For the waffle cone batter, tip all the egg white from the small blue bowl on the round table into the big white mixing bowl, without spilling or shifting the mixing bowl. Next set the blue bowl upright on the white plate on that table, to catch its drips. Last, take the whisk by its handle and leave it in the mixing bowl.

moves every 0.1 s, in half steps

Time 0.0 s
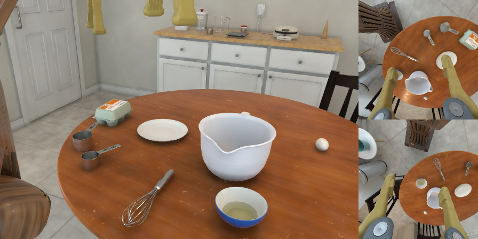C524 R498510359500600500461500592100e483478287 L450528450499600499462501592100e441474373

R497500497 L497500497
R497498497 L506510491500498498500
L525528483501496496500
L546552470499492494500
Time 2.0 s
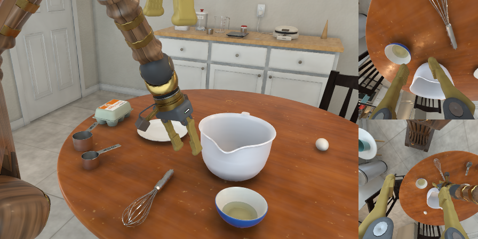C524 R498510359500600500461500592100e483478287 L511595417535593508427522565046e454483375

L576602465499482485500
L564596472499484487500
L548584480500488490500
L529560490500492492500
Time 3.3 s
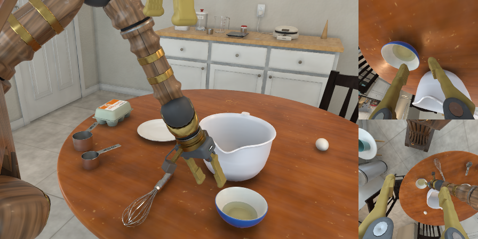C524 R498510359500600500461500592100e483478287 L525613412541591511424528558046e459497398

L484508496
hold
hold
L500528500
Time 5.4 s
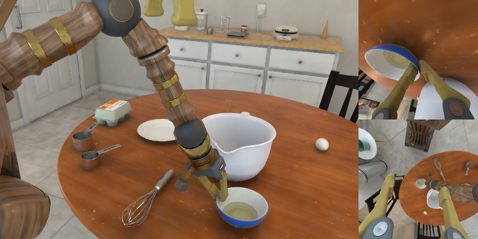C524 R498510359500600500461500592100e483478287 L532626414541591510424528558004e467510401

L488464497500496500500
L488438497498488500500
L491428496498480500500
L490442498498480500500
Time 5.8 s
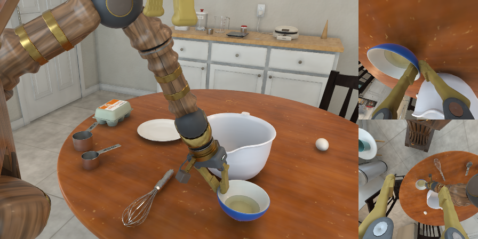C524 R498510359500600500461500592100e483478287 L532618413540591511421528554004e470503385

hold
hold
hold
L494498501499500496500
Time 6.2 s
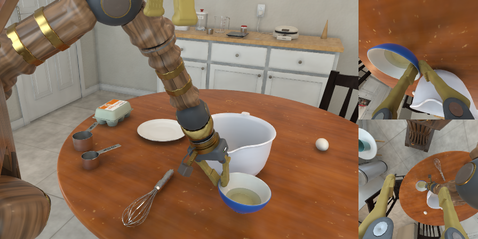C524 R498510359500600500461500592099e483478287 L532614414538591513417527549004e471502377

hold
hold
hold
hold
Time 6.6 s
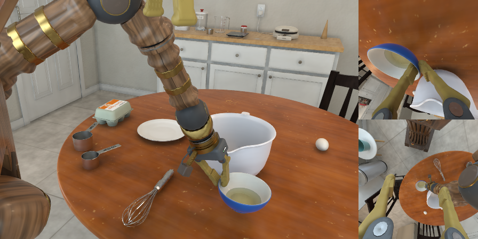C524 R498510359500600500461500592100e483478287 L532614414539591513418528550004e470501379

Le518530500
Le512524519
Le507522530
L494498499e507522532
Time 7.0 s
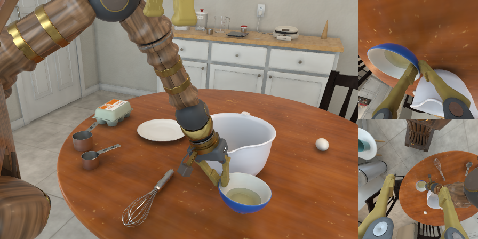C524 R498510359500600500461500592100e483478287 L532614413539591513418528550004e469501383

L496498499e511526525
Le512526519
L498496500e513526515
Le513526515
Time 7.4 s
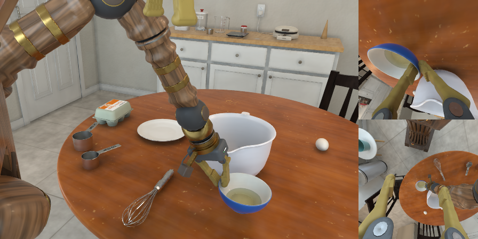C524 R498510359500600500461500592100e483478287 L532614413539591513418528550004e467500387

hold
Le513526515
hold
Le510526519
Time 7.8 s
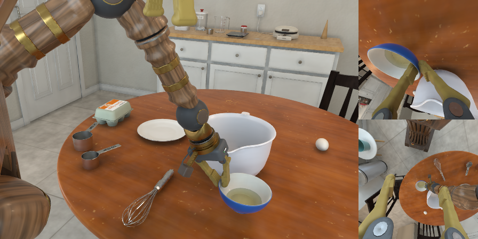C524 R498510359500600500461500592100e483478287 L532614413539591513418528550004e467500389

hold
Le509526523
hold
L497488497499498498500e508520518
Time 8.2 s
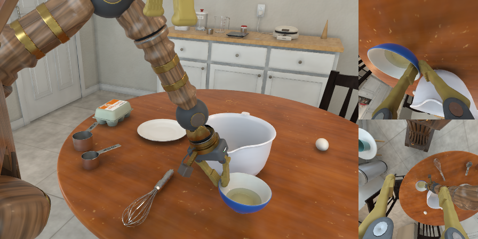C524 R498510359500600500461500592100e483478287 L532614414539591513418528550004e466500391

L497474497499490498500e505510505
L495454495496478499500e502498492
L495438495494468501500
L495428495492462500500
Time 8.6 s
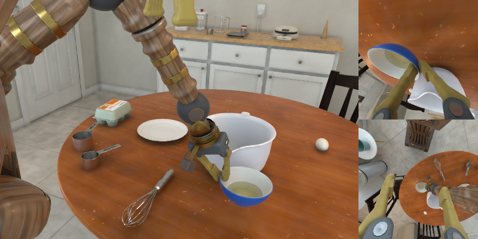C524 R498510359500600500461500592100e483478287 L532610413538591515414529543004e464496388

L495426497492458500500
L496426499492458500500
L498428501492456500500e503496480
L499428506492456500500e506502485
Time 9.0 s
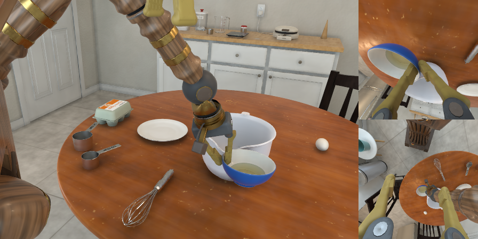C524 R498510359500600500461500592100e483478287 L532597413532592520406529516004e461490381

L498430510492456500500
L498434516492458500500
L501436523492458500500
L503442531492456500500
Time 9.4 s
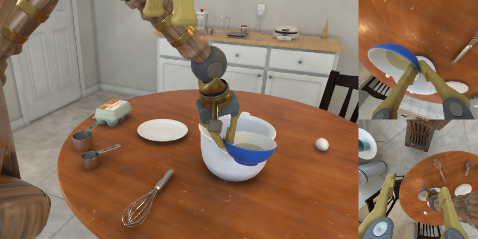C524 R498510359500600500461500592100e483478287 L532586416525594523405528490004e459487377

L507448541492456500500
L509458549492456500500
L510472560492456500500
L512486564492458500500
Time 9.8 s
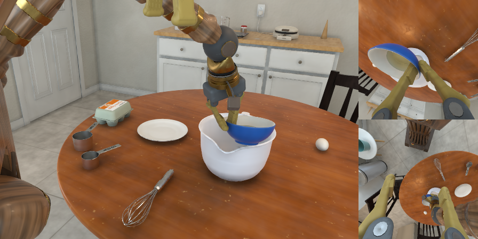C524 R498510359500600500461500592100e483478287 L534579424518596524411526463004e461489378

L511498566494462501500
L510504562496466501500
L508510555496472501500
L505508540498480500500
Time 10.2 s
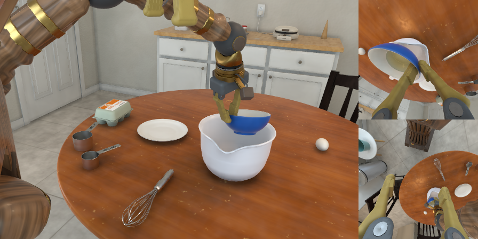C524 R498510359500600500461500592100e483478287 L536580436511597523420522444004e466497385

L501506523
hold
hold
hold
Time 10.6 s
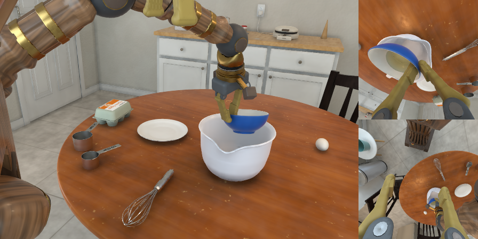C524 R498510359500600500461500592100e483478287 L537581439510597523423522440004e467500387

hold
hold
hold
L495494497
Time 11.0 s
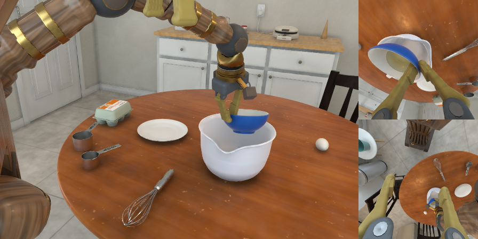C524 R498510359500600500461500592100e483478287 L537581439510597523423522440004e467500387

hold
L495494497
hold
hold
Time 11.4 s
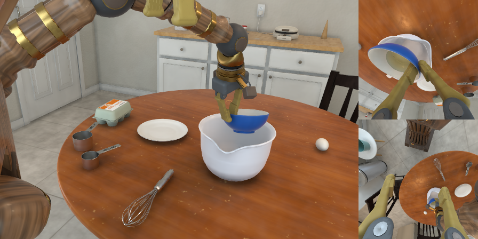C524 R498510359500600500461500592100e483478287 L537581439510597523423522440004e467500387

L497490495493496494500
L499486496482494490500
L503482497470490487500
L502482499465490483500
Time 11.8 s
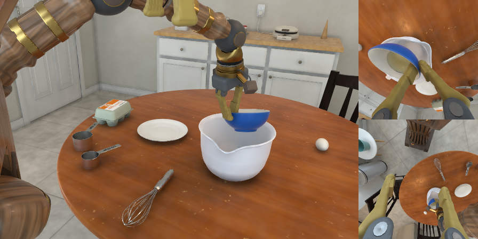C524 R498510359500600500461500592100e483478287 L538579439513598515425519436004e465499391

L503482497461488483500
L502482499461488481500
L500484498463488481500
L500486500463488481500
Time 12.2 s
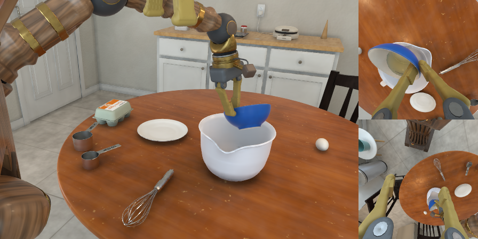C524 R498510359500600500461500592100e483478287 L539577439523597493431511428004e461501401

L500490502465488482500
L500490502466488480500
L498490501466488480500
L498490501466488478500
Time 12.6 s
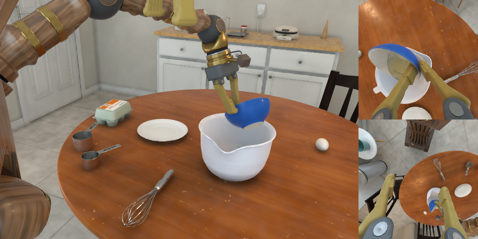C524 R498510359500600500461500592100e483478287 L540576439534591475437502422004e457504411

L497490503466488478500
L497490505466488478500
L494490507466486478500
L492490506467486476500
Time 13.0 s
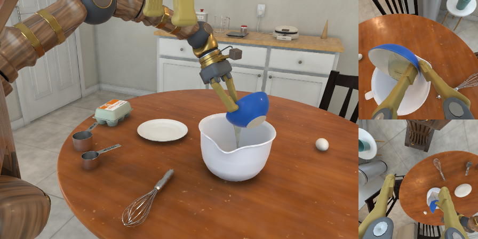C524 R498510359500600500461500592100e483478287 L541575441547579460443493418004e452507419

L492488508467486474500
L492486508467488474500
L489484510466488471500
L489484512464486471500
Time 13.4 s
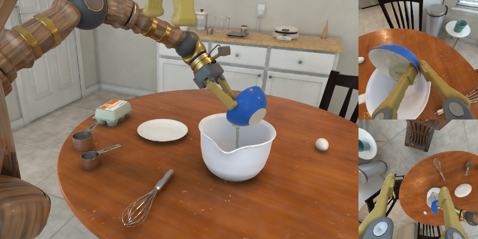C524 R498510359500600500461500592100e483478287 L541573442561562450447485417004e445512427

L487486513464486469500
L485486513466486469500
L485488513467486467500
L482490514467486467500
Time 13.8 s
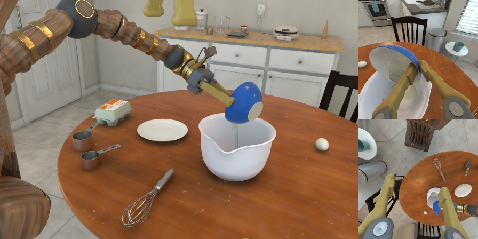C524 R498510359500600500461500592100e483478287 L539572445574539445450476416004e437518435

L482492516467486467500
L480494516469486466500
L478498513469486466500
L476500513469486464500
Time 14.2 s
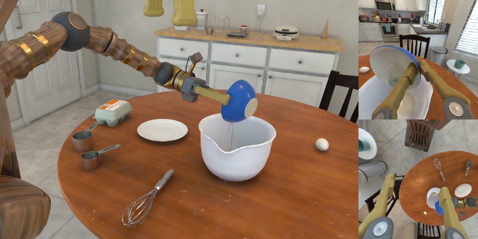C524 R498510359500600500461500592100e483478287 L538571448583516446452471417004e430527441

L476502513469486464500
L476504513471486464500
L477504511473488467500
L480504508478490470500
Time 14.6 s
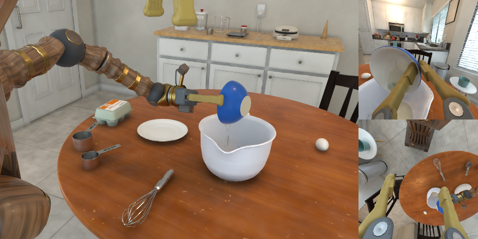C524 R498510359500600500461500592100e483478287 L534572450587486453452466420004e426538444

L485502505485492478500
L489502502489494485500
L492500500494496490500
L492498498496498493500
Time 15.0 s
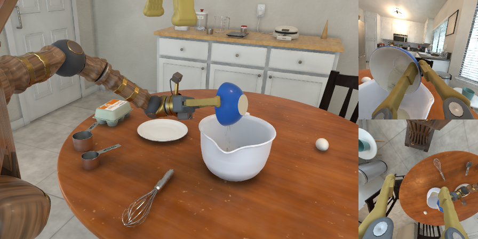C524 R498510359500600500461500592100e483478287 L533574452587473459451464420004e426544444

L492496498497498495500
L492498498497498495500
L492498498497498495500
hold
